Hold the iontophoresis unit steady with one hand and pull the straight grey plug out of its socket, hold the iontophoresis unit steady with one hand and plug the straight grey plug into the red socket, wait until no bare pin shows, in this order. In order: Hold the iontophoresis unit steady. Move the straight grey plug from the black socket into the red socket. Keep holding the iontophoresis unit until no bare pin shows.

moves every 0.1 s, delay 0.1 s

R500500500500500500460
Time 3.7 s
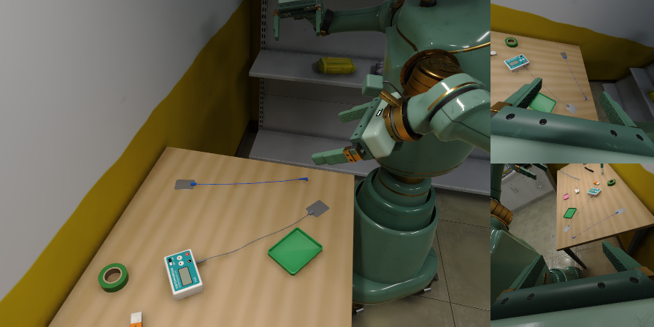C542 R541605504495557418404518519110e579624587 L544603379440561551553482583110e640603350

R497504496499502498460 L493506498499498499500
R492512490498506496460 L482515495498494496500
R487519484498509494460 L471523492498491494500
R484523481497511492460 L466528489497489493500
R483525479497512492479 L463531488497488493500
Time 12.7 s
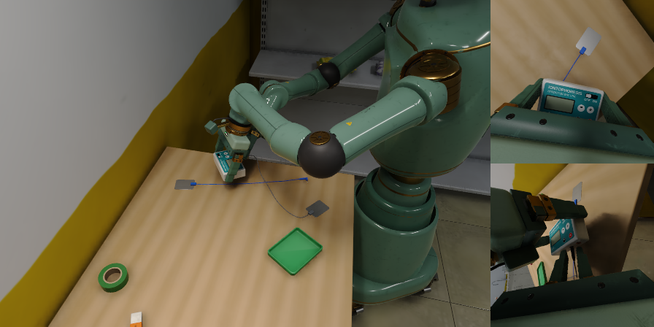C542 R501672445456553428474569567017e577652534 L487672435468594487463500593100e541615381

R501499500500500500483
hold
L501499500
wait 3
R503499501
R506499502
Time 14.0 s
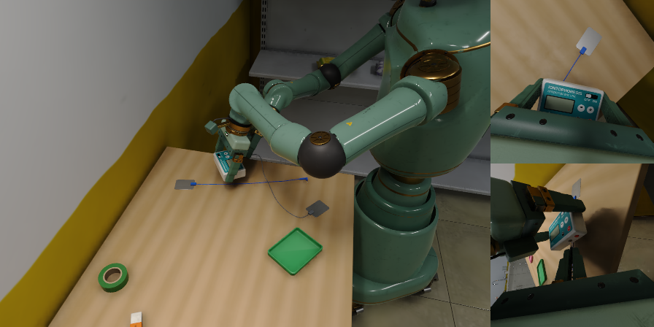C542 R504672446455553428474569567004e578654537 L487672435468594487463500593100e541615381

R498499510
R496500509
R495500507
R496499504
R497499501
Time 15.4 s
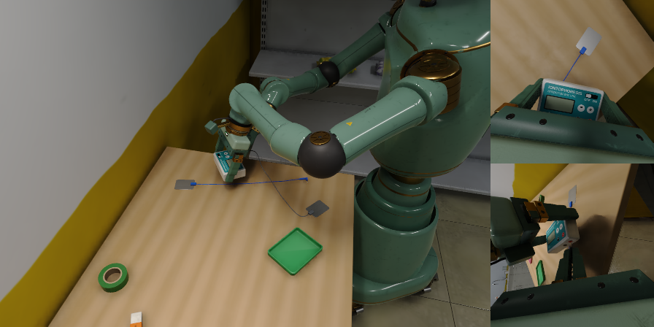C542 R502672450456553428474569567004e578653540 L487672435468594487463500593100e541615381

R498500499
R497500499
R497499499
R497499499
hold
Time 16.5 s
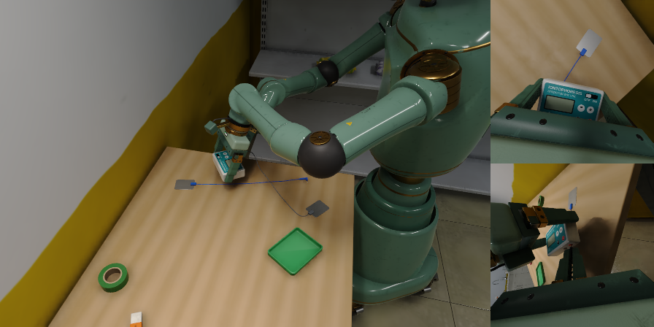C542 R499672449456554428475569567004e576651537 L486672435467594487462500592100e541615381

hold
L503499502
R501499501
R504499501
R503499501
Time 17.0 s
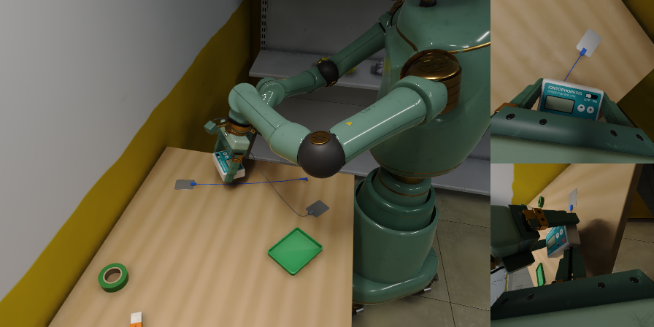C542 R499672450456554428474569568004e576652537 L487672435468594487463500593100e541615381

R502499500
hold
hold
R501499500500500500513
hold
hold
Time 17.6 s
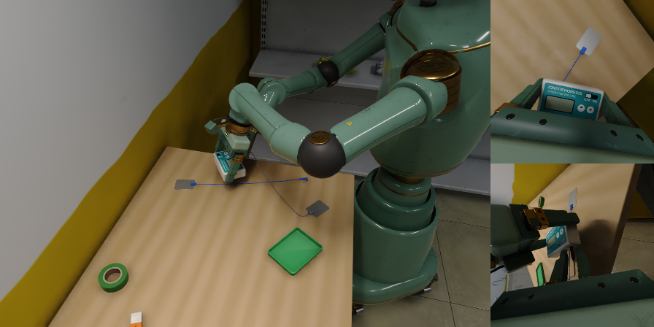C542 R499672449456554428474569567017e576652538 L487672435468594487463500593100e541615381

hold
R502496501
R504488502
R508480504
R512473507
R518469511 L499497495
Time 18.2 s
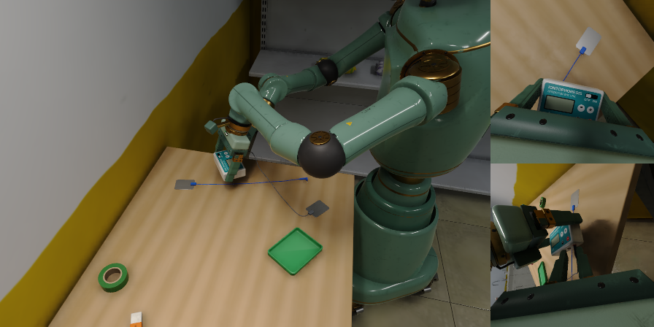C542 R501668451455554428475569568017e576651540 L487672435468594488463500593100e541615381

R522470516 L497491487
R523472517 L494489476
R522473517 L491492464
R520477515 L488497457
R517481514 L488500454500499500500
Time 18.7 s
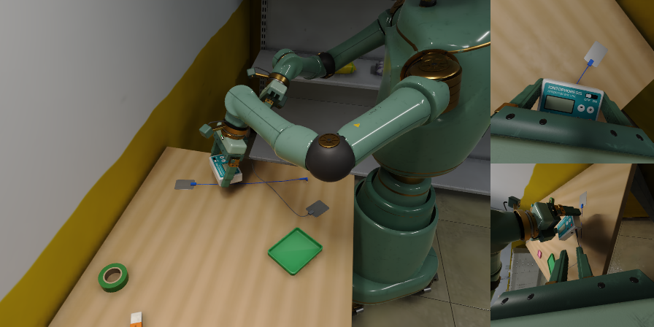C542 R513650460455553428475569568017e576649554 L483669422468594487463500593100e547612372

R513486510 L488502453
R506493504 L488503452
L488503452
L488503453
L488504453499499500500
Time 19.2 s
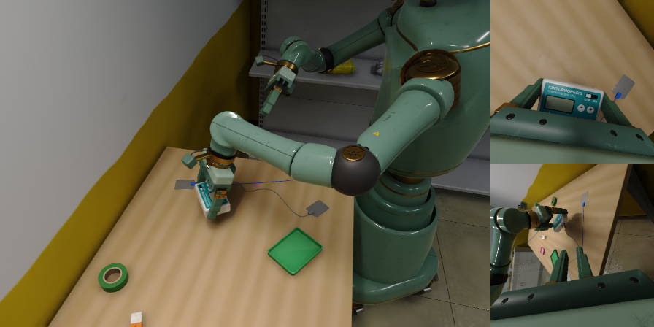C542 R517646463455553428475569567017e576648557 L476671396468594487462500593100e554612364

L488504454
L488504454
L489504455
L490505457
L490505462
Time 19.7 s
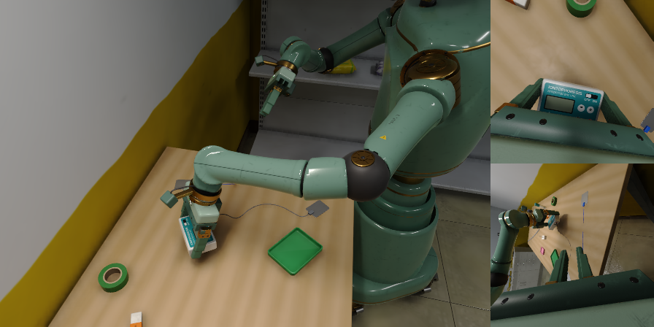C542 R517646463455554428475569567017e576648557 L469674370469594487462500592100e556613363

L492506468
L494508473499499500500
L495509479
L496508486
L497506492
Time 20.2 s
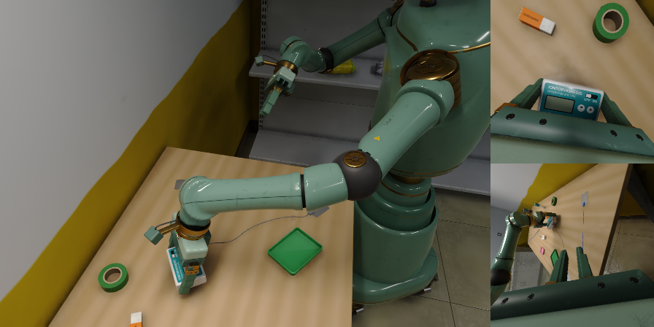C542 R517646463455554428475569567017e576648557 L465679355469594487461500592100e553615366

L499504497
L501502500500500500510
hold
hold
L500499500
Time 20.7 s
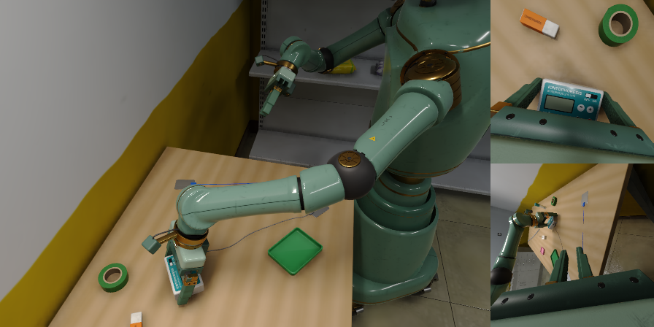C542 R517646463455553428475569567017e576648557 L464681353468594487461500592110e552616367

hold
hold
hold
L502491501
L504481502
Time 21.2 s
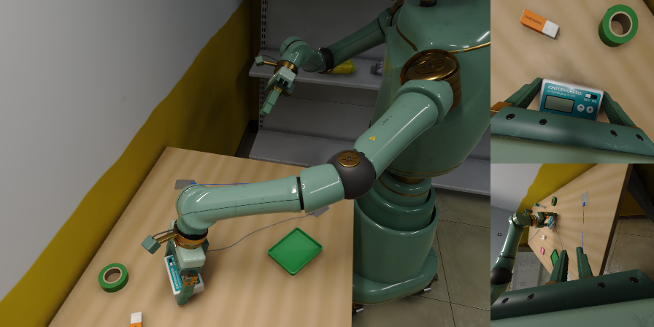C542 R517646463455553428475569567017e576648557 L464680353469594487461500592110e552616367

L506471502
L508466503
L510466504
L510467504
L510471504
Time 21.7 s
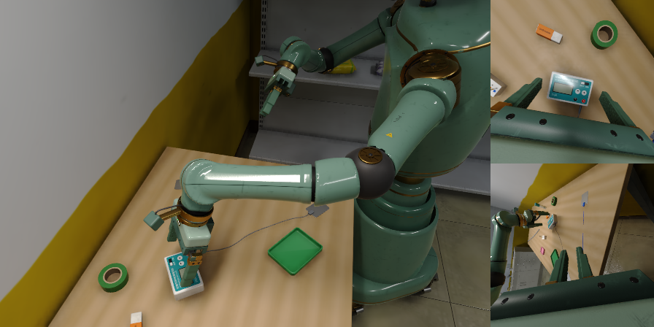C542 R517646463455553428475569567017e576648557 L469662355468594486461500592110e558608360

L509476504
L505486503
hold
hold
hold
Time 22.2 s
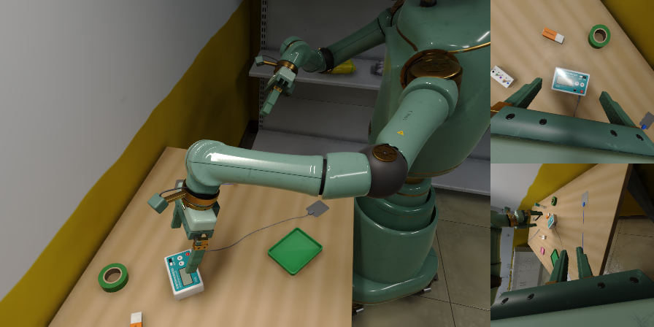C542 R517646463455553428475569567017e576648557 L471656356469594486461500592110e560606358

L501499500
hold
hold
hold
hold
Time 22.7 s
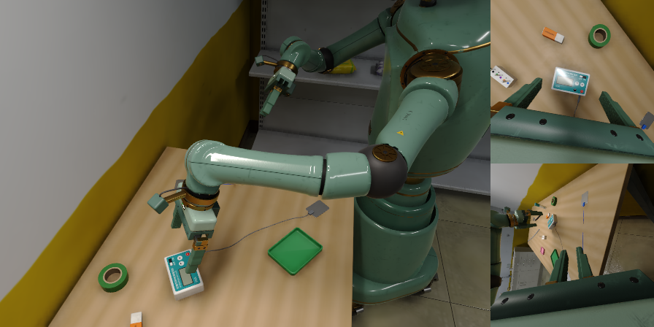C542 R517646463455553428475569567017e576648557 L471656356469594487461500592110e560606358

hold
hold
hold
hold
hold
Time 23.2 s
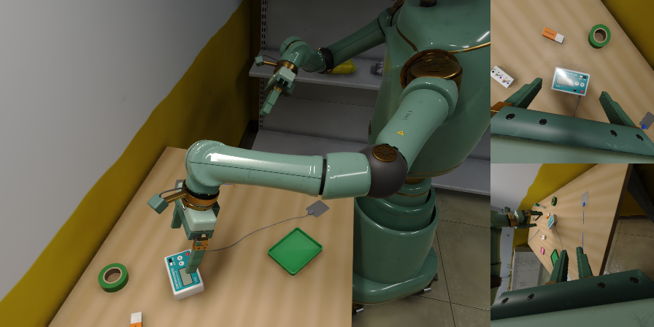C542 R517646463455553428475569567017e576648557 L471656356469594487461500592110e560606358

hold
hold
hold
hold
hold
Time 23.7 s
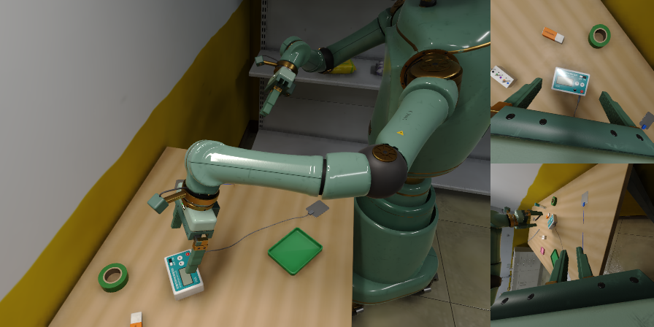C542 R517646463455553428475569567017e576648557 L471656356469594487461500592110e560606358

done
